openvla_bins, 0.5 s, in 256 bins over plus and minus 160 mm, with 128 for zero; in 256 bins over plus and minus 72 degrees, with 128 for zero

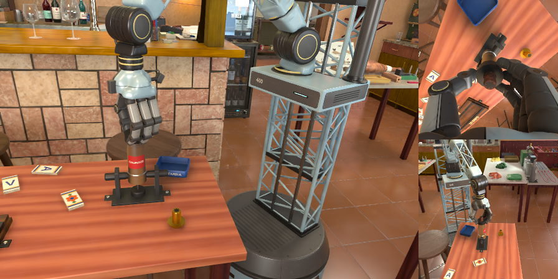R -206 -22 833, -6 90 43, 71 35 -61, 52, tips 0 -35 175, 30 25 176, 0 40 178, -30 27 177. Camera 570, 6 -90 -43

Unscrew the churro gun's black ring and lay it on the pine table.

128 128 127 133 48 90 62 128 128 128 128 128 128 128 128 128 128 128 128
